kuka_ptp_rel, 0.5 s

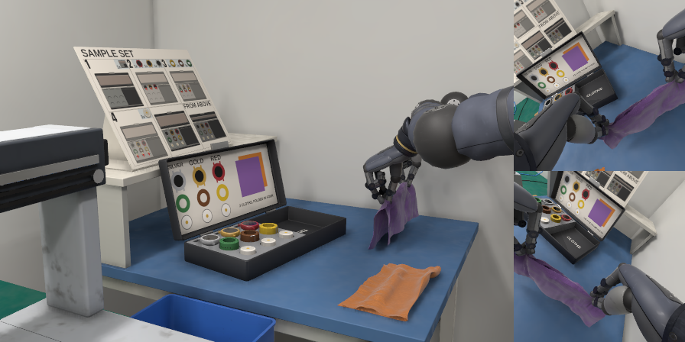R joints 66 39 -63 62 77 -54 -2, 702 -259 130, -5 14 -99, 94 35 0, 0, tips 14 39 125, 24 48 125, 7 50 126, -10 43 56, -22 42 51. L joints 71 0 -79 63 34 -73 80, 656 -86 128, 3 -14 -99, -98 -18 0, 0, tips 16 -37 126, 26 -49 125, 8 -50 126, -10 -43 56, -22 -42 51. Torso joints 766. Base. Camera 27 961 432, 69 -70 -20, -71 -70 0

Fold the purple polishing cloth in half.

R: PTP_REL {A1 2.12, A2 -3.05, A3 0.44, A4 -5.04, A5 0.50, A6 -1.13, A7 -2.25}
L: PTP_REL {A1 1.21, A2 -0.64, A3 1.18, A4 -3.37, A5 1.19, A6 1.18, A7 -2.81}
